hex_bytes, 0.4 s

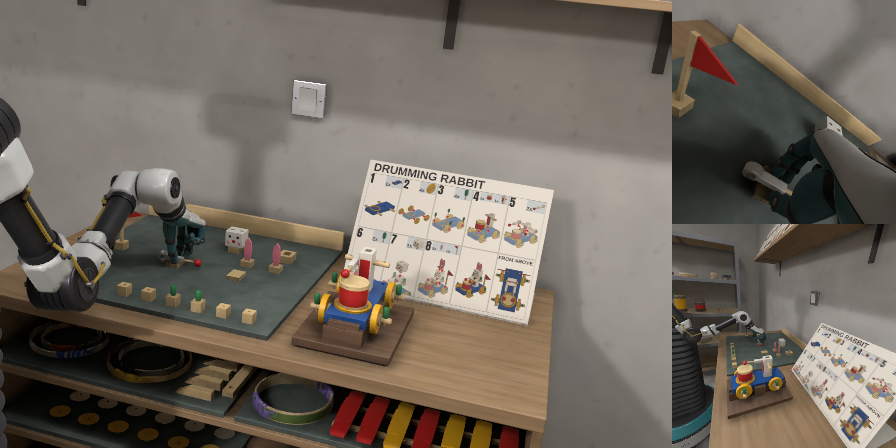R -297 652 1626, 0 100 4, 34 -4 94, 14, tips 15 31 124, 24 60 126, 6 61 125, -10 40 66, -22 39 59. Base. Camera 690, 3 32 95, 100 -9 0

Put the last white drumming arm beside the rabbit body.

800800800800800800FFF7F98117F78037D37F98007D57F8800800800800800800800800800
